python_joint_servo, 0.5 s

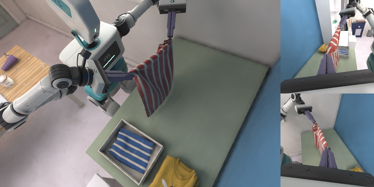R joints 152 53 -111 104 -37 61 -12, 417 -88 473, 34 69 -64, 90 -45 0, 2. L joints 101 84 -64 110 140 -66 149, 418 222 431, 38 -83 -41, -91 -41 0, 2. Torso joints 301. Base. Camera 770 -321 1004, -43 30 -85, 80 57 -20
right.servo_j([2.661, 0.922, -1.931, 1.823, -0.651, 1.066, -0.201])
right.gripper.move(0.002)
left.servo_j([1.757, 1.459, -1.111, 1.915, 2.439, -1.160, 2.604])
left.gripper.move(0.002)
torso.move(0.301)
base.move(0.000, 0.000, 0.000)

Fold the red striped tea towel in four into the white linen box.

right.servo_j([2.580, 0.919, -1.967, 1.830, -0.722, 0.974, -0.215])
right.gripper.move(0.000)
left.servo_j([1.670, 1.428, -1.155, 1.867, 2.433, -1.098, 2.494])
left.gripper.move(0.000)
